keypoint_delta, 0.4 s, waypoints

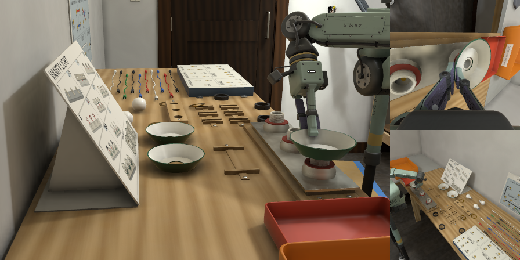R 259 300 926, 5 82 -57, 7 -57 -82, 2. Base. Camera 1253, 0 31 95, 100 -1 0

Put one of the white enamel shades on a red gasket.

R500519500500498496499503503 B500500500
